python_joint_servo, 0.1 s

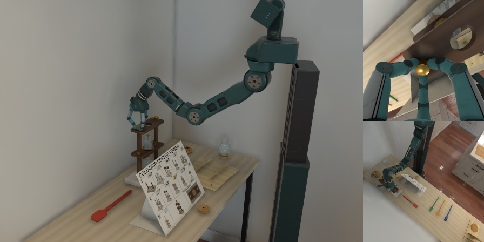R joints 14 46 79 12 -87 165, 641 -114 330, 0 0 -100, -100 -9 0, 18, tips 0 -19 151, 14 8 151, -15 9 151. Torso joints 756. Base. Camera 153 1765 1094, 13 -93 -35, -99 -15 3
arm.servo_j([0.242, 0.805, 1.376, 0.216, -1.510, 2.871])
arm.gripper.move(0.018)
arm.move_thumb(0.000, -0.019, 0.151)
arm.move_index(0.014, 0.008, 0.151)
arm.move_middle(-0.015, 0.009, 0.151)
torso.move(0.756)
base.move(0.000, 0.000, 0.000)

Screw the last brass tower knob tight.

arm.servo_j([0.247, 0.817, 1.354, 0.247, -1.509, 2.829])
arm.gripper.move(0.004)
arm.move_thumb(0.000, -0.014, 0.149)
arm.move_index(0.007, 0.004, 0.148)
arm.move_middle(-0.008, 0.005, 0.148)
